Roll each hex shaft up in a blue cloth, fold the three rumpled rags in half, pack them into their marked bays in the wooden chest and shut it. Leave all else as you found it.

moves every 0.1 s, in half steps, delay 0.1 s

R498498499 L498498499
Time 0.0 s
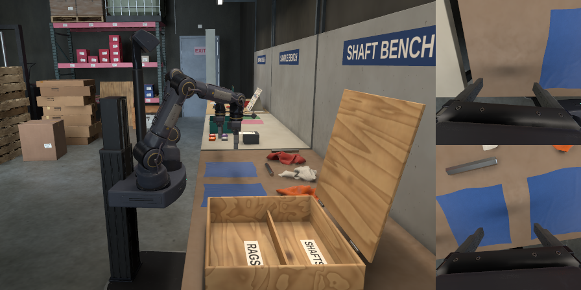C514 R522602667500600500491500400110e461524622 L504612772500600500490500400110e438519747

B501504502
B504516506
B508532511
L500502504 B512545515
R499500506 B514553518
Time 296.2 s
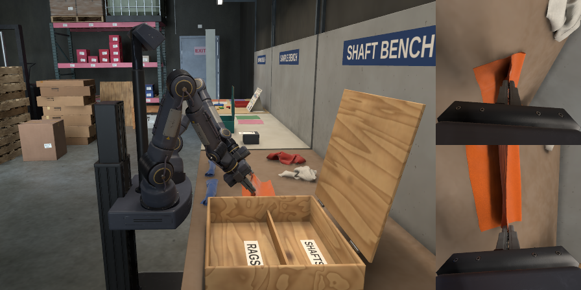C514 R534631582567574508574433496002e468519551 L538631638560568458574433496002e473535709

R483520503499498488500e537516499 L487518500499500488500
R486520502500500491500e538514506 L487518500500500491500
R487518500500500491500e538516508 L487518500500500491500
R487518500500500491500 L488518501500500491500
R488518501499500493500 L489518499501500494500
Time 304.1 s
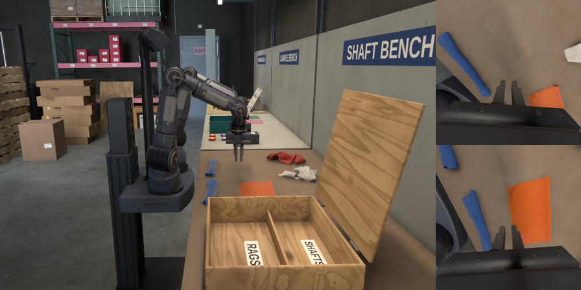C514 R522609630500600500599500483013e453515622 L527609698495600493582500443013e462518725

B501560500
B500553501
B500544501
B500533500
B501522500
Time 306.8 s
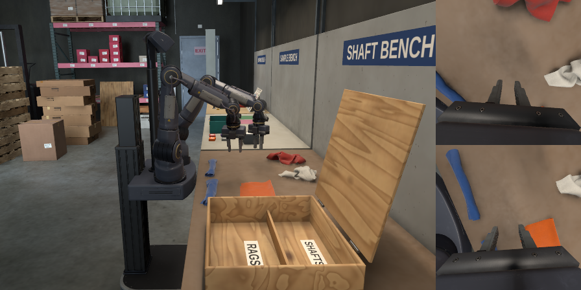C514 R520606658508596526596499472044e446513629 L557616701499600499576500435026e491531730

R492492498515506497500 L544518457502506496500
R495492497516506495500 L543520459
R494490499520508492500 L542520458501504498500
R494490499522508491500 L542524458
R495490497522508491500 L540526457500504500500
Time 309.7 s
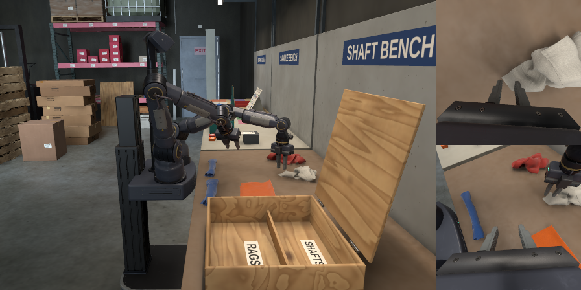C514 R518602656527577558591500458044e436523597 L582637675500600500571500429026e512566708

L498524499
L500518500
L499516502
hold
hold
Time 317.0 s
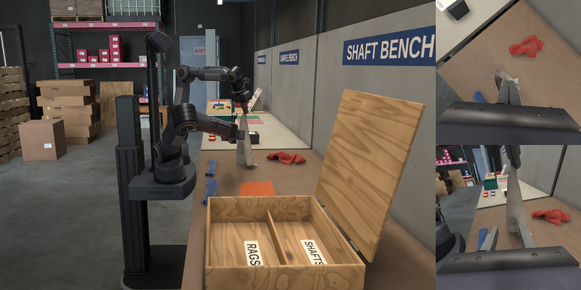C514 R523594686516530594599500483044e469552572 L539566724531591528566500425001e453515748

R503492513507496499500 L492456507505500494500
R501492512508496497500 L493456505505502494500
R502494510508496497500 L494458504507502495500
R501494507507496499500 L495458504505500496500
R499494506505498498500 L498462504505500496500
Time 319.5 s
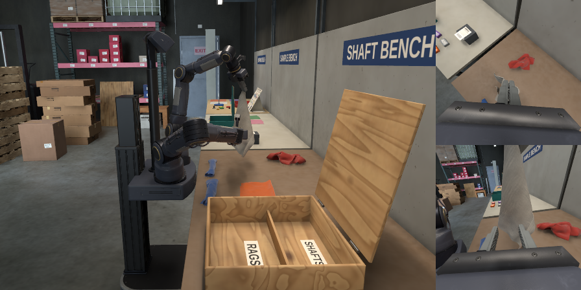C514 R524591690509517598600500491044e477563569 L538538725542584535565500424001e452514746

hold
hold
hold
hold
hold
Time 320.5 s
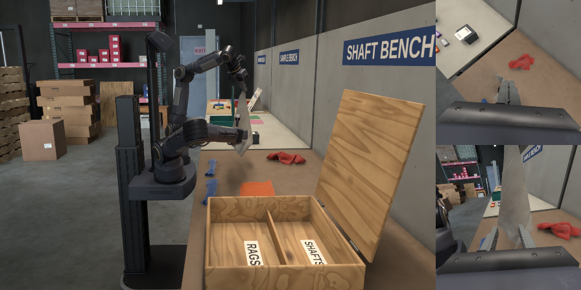C514 R524591690509517598600500491044e477563569 L538538725542584535565500424001e452514746

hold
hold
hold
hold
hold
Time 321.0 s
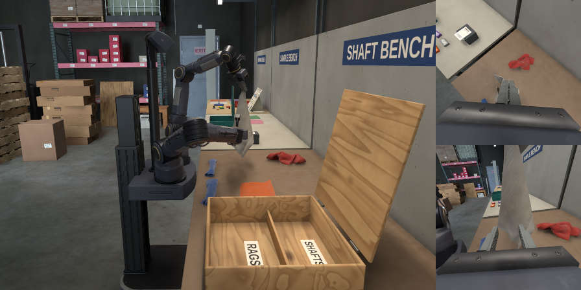C514 R524591690509517598600500491044e477563569 L538538725542584535565500424001e452514746

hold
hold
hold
R500498500498500499492 L497500501500502500500
hold
R498500499 L497498501500504500500
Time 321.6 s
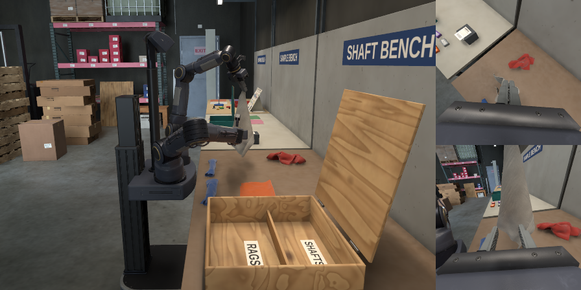C514 R525591690509518598600500491044e477563569 L538538725542584535564501423001e452514746

L497498501498504499500
L496498503498506499500
R498498499 L496500503500508500500
Re496490503 L497500501499510502500
R499498497 L497498501499510502500
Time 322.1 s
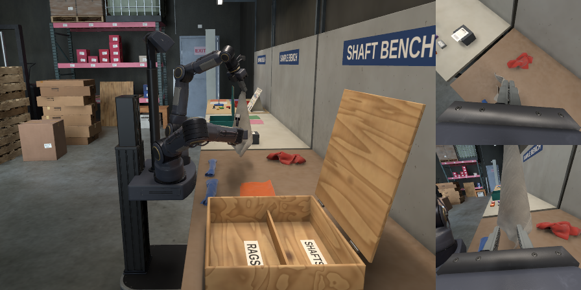C514 R524591690509518598600500491036e476562569 L538538725543584533560500420001e451514748

R496500498 L496498503498512499500
L496498503498514499500
R496498498 L496498503499514502500
R499498497 L497500501499516502500
R500498496 L497500501497518501500
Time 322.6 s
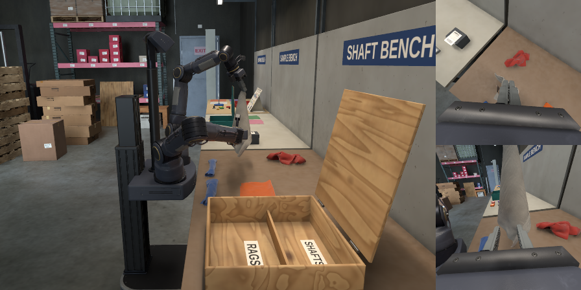C514 R524591689509518598600500491036e475561569 L538538725546585527550500414001e449515752

R498500495 L496498503497520501500
L496498503499520502500
R497500496 L497500501499522502500
R498498495 L497500501500522500500
R498498495 L496498503500524500500
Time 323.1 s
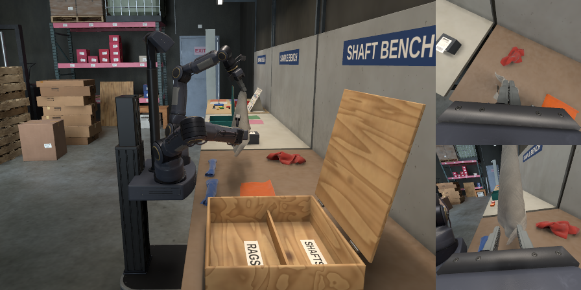C514 R524591688509518598600500491036e474561569 L537538725549586517534499406001e447515756

R498498495 L495498502499526502500
R497500496 L496500503499526502500
R498500495502500501500 L496500503499528502500
R496500494 L496498503501528503500
R496498494 L496498500501528503500
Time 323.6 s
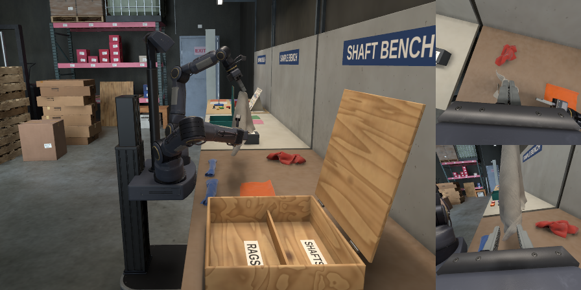C514 R524591686509517598600500491036e473562568 L537538726550586505510499401001e444516760

R498498495 L496498500501530503500
R498498495 L495498502502532501500
R498500495 L496500503504532502500
R498500495 L496500503504532502500
R498500495 L497500501503534504500
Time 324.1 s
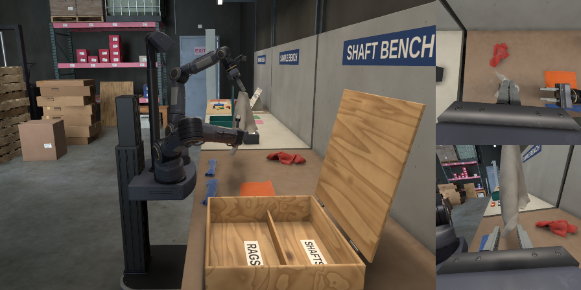C514 R524591684509517598600500491036e472562567 L536538726548588493483502402001e443516762

R498498495 L495498502505534503500
R498498495 L495498502505534503500
R498500495 L495498502505536503500
R497500496 L496500503505536503500
R497500496 L496500503508536502500
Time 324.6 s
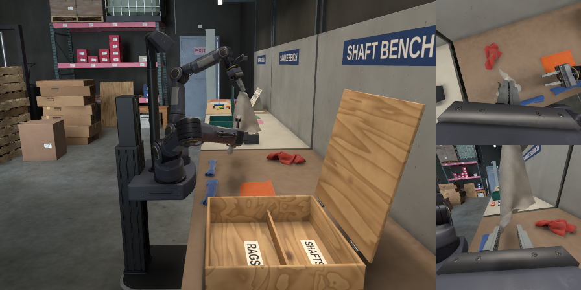C514 R524591683509517598600500491036e471562567 L536538726541589483453505412001e444516762

R497498496 L497500501508536502500
R497498496 L496500500509536500500
R497498496 L495500502509536500500
L495498502511536501500
R498500499503500499500 L496500503511536501500
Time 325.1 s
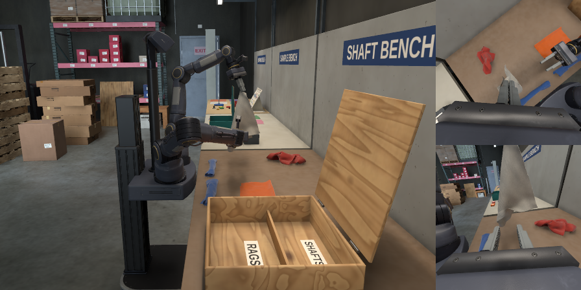C514 R524591682509517598600500491036e470562566 L535538726534591477427510432001e447516760

R498500499 L497500501511538501500
L495498502511536501500
R498498499 L495498502512536499500
R498500499 L495500502512536499500
L496500503512536499500
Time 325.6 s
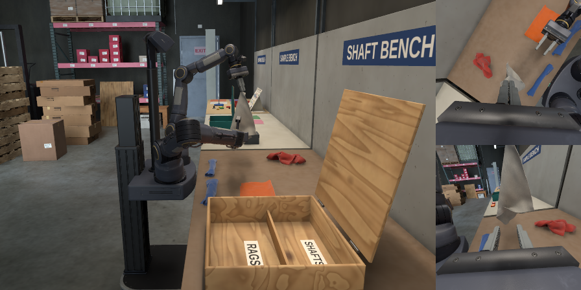C514 R524591681509516598600500491036e470563566 L535539727526594477409515461001e451516758

L496500503514534498500
L496498503513534497500
R496498503 L495500502513534497500
L496500500513534497500
R498500504 L495500502513534496500
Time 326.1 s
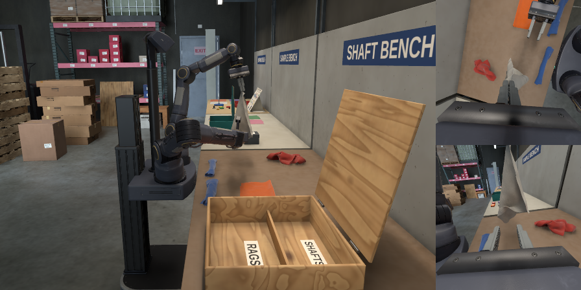C514 R524592681509516598600500491036e470563566 L535539727520596481402519493001e454516756

R498500504 L496498503513534496500
L495498502513532496500
R498498504 L496500500513530497500
R498498504 L495500502513530496500
R498500504 L496500503512530495500
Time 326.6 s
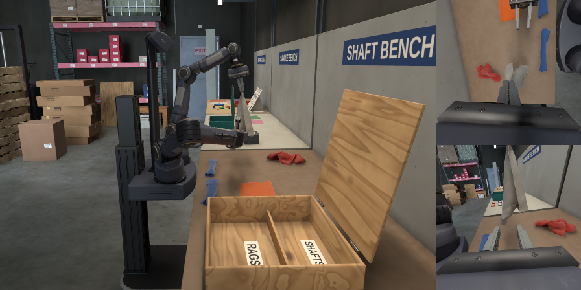C514 R524592682509516598600500491036e470563566 L534539727518597487405521524001e455516755

R497500505 L496498503512530495500
L497498501512528495500
R498498504502500501500 L497500501512526495500
R498498504 L495500502512526495500
R497500505 L495500502512526495500
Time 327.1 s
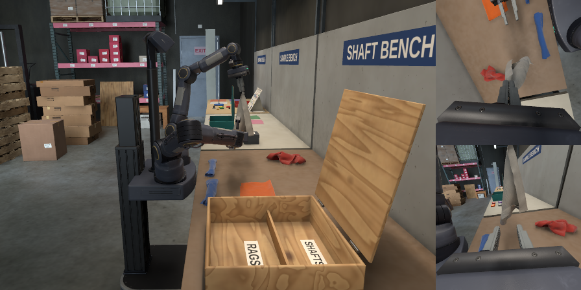C514 R524592683509515598600500491036e471564566 L534539727520598492416521549001e455516755

R497500505 L496498503509524496500
L497498501509522496500
R498498504 L496498503509522496500
R498498504 L495500502509520496500
R497498505 L496500503507520495500
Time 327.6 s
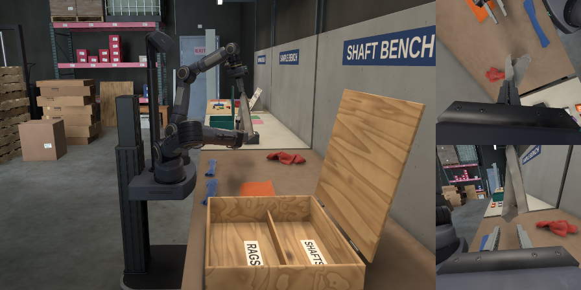C514 R524592684509515598600500491036e472565566 L533539727523597496429519568001e454516756

L497498501507518495500
R498500504 L497498501507518495500
R498500504501500498500 L497500501506516496500
L496500503506514496500
L496500503506512496500
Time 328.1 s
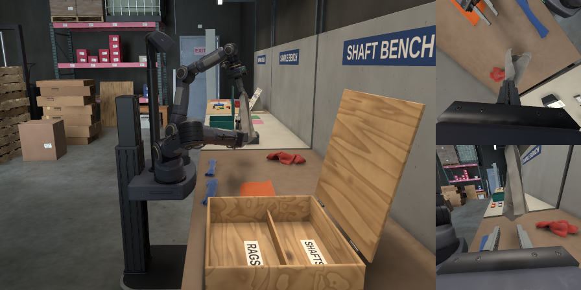C514 R524592685509514599600500491036e473565566 L533539728526597499441517579001e453516757

R498498504 L496498500505512496500
L497498501504510497500
L497498501504508497500
L497500501503508499500
L497498501503508499500
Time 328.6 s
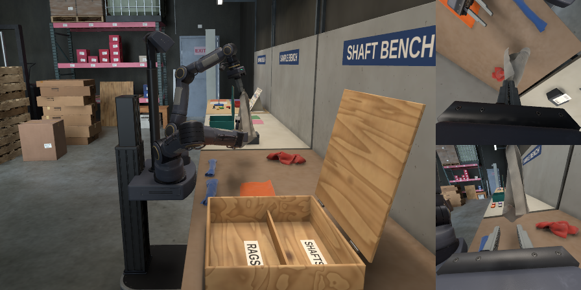C514 R524592685509514599600500491036e473565566 L533539728529596500449515585001e451516757

hold
L497498501501502498500
L497500501501502498500
hold
hold
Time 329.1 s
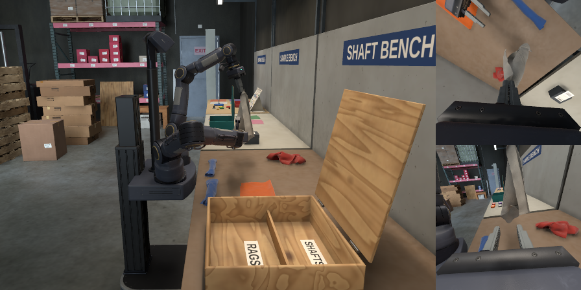C514 R524592685509514599600500491036e473565566 L533539728529596500452514587001e451516758

hold
hold
hold
hold
hold
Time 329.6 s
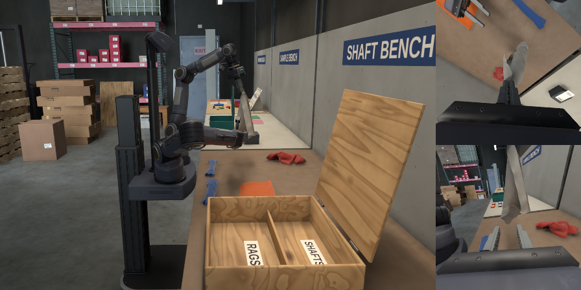C514 R524592685509514599600500491036e473565566 L533539728529596500452514587001e451516757

L496500500
hold
hold
hold
hold
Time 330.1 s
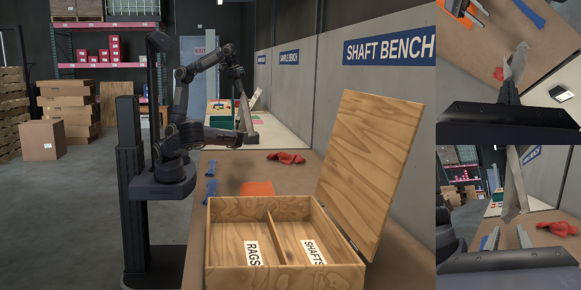C514 R524592685509514599600500491036e473565566 L533539727529596500452514587001e451516758

hold
hold
hold
hold
hold
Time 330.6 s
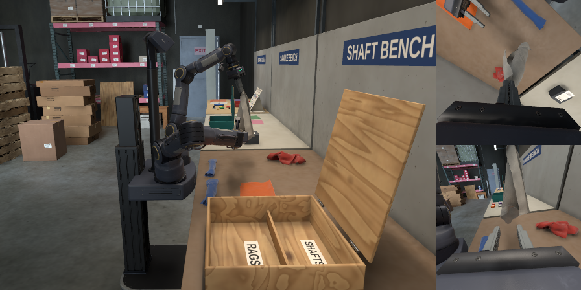C514 R524592685509514599600500491036e473565566 L533539727529596500452514587001e451516758

hold
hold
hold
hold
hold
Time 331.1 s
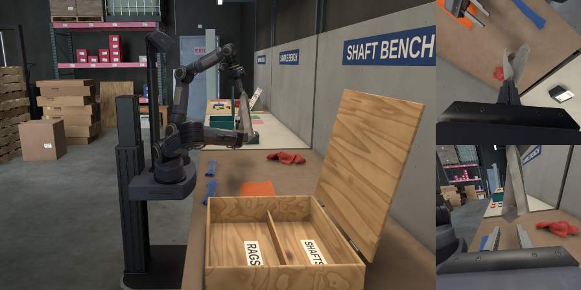C514 R524592685509514599600500491036e473565566 L533539727529596500452514587001e451516758

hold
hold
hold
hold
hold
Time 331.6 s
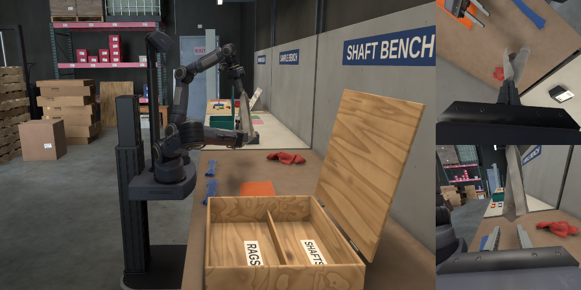C514 R524592685509514599600500491036e473565566 L533539727529596500452514587001e451516758

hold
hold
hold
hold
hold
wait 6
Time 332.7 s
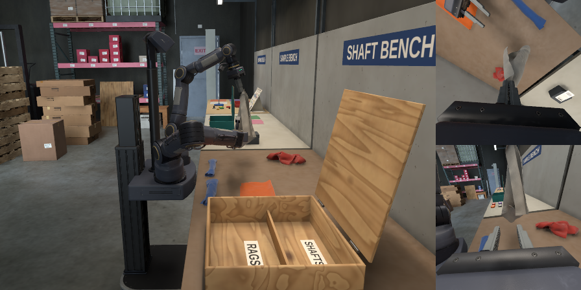C514 R524592685509514599600500491036e473565566 L533539727529596500452514587001e451516758

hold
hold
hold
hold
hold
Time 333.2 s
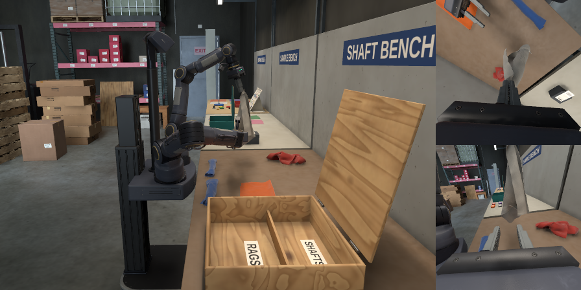C514 R524592685509514599600500491036e473565566 L533539727529596500452514587001e451516758

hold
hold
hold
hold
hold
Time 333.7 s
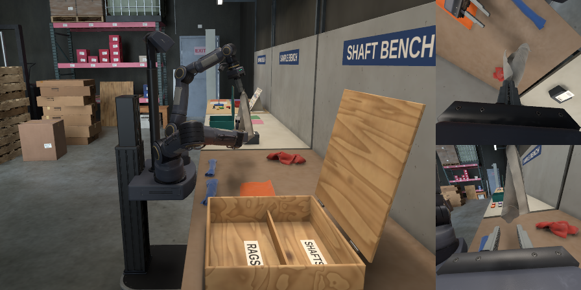C514 R524592685509514599600500491036e473565566 L533539727529596500452514587001e451516758

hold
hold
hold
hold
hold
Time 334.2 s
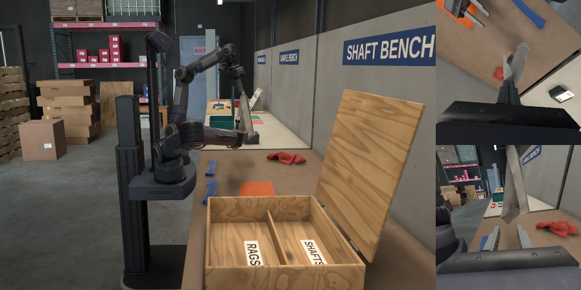C514 R524592685509514599600500491036e473565566 L533539727529596500452514587001e451516758

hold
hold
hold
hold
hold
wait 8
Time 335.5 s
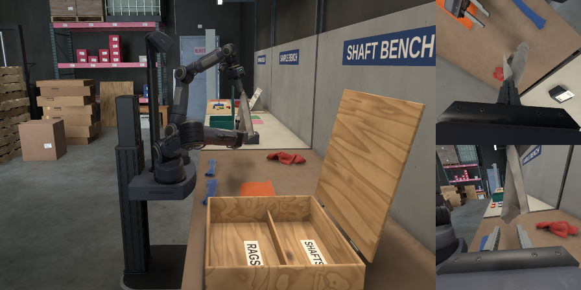C514 R524592685509514599600500491036e473565566 L533539727529596500452514587001e451516758

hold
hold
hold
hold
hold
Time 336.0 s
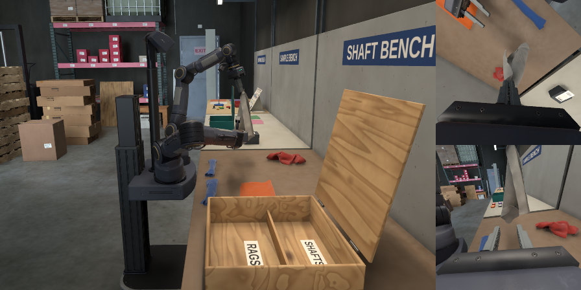C514 R524592685509514599600500491036e473565566 L533539727529596500452514587001e451516758

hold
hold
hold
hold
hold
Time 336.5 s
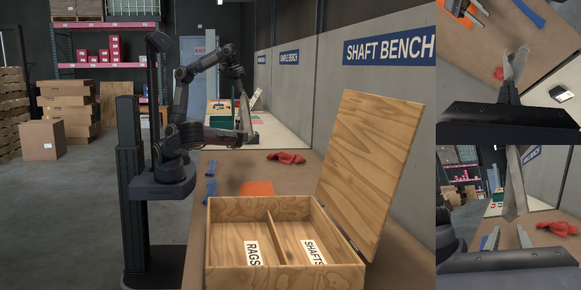C514 R524592685509514599600500491036e473565566 L533539727529596500452514587001e451516758

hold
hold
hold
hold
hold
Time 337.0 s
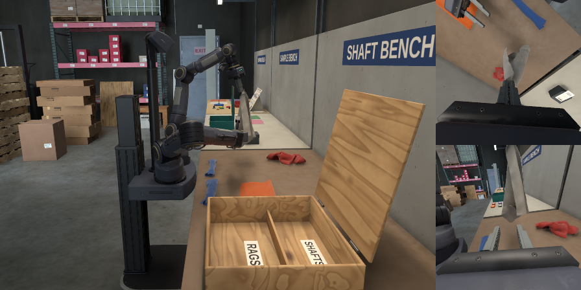C514 R524592685509514599600500491036e473565566 L533539727529596500452514587001e451516758

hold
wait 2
L496498503498498499500
L496498503497494501500
L498498504497492501500
R499500502 L499498502496490500500
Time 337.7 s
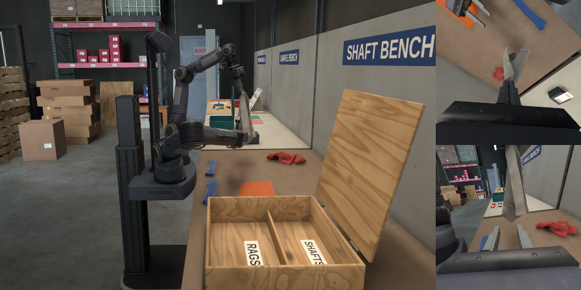C514 R524592685509514599600500491036e473565566 L533539728529596500449515585001e451516758

L497498501496488500500
L497500501496484500500
R497498501 L497500501496482500500
L497498501494480499500
L497498501494478499500
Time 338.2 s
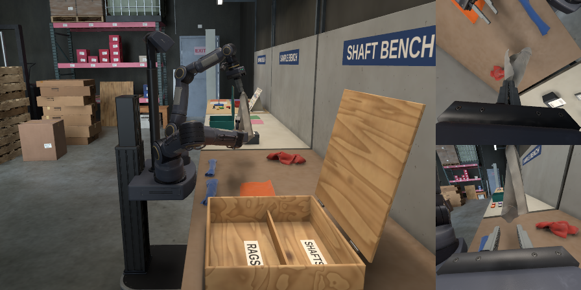C514 R524592685509514599600500491036e473565566 L533539728529596500438519576001e451516758

L498498499494476499500
L498500499491474500500
L497498501491472500500
L496498503491472500500
L497498501491472500500
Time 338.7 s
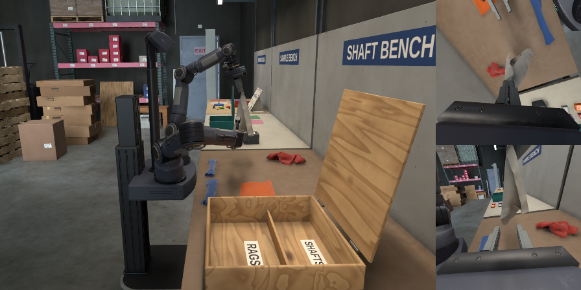C514 R524592685509514599600500491036e473565566 L533539728529596500422524558001e451516757

L497500501491470500500
L497500501491470500500e497498492
L497500501491470500500
L497498501491472500500
L499498502491470500500
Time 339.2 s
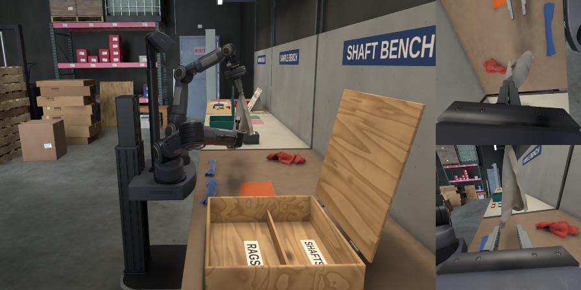C514 R524592685509514599600500491036e473565566 L533539728529596500410528533001e450516757

L497498501491472500500
L497498501491474500500
L497498501493476501500
L497498501493476501500
L497500501494478499500
